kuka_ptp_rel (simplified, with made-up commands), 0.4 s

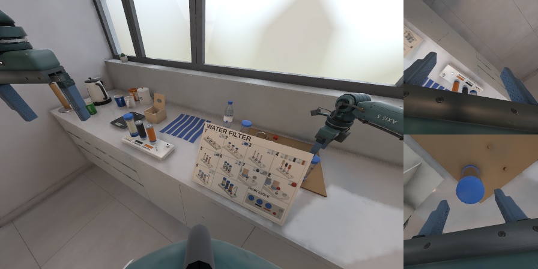R joints 91 62 -96 66 -88 85 -27, 514 -494 204, 0 0 -100, 50 -86 0, 78. L joints 143 61 -114 104 -61 107 -138, 380 316 454, 0 0 -100, 0 100 0, 110. Torso joints 461. Base. Camera 116 -1 602, 79 -1 -62, -1 -100 0

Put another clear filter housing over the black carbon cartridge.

R: PTP_REL {A1 -2.64, A2 -0.52, A3 -0.34, A4 -0.56, A5 0.08, A6 -2.46, A7 -0.02}
